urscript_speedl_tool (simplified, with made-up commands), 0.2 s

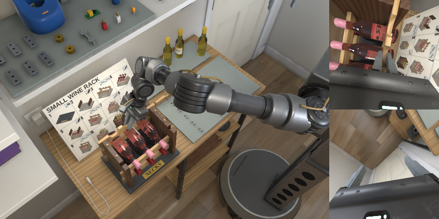R 594 925 1219, 0 100 0, -99 0 -15, 110. L -147 1010 575, -33 90 -28, -66 0 75, 12. Base. Camera 1216, 0 84 54, 100 0 0

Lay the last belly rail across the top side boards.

right: speedl(in_tool([0.000, 0.000, 0.000, 0.00, 0.00, 0.00]), a=5)
right: rq_move(0)
left: speedl(in_tool([-0.005, -0.001, 0.002, 0.00, 0.00, 0.00]), a=5)
left: rq_move(230)
set_base([0.000, 0.000, 0.00])
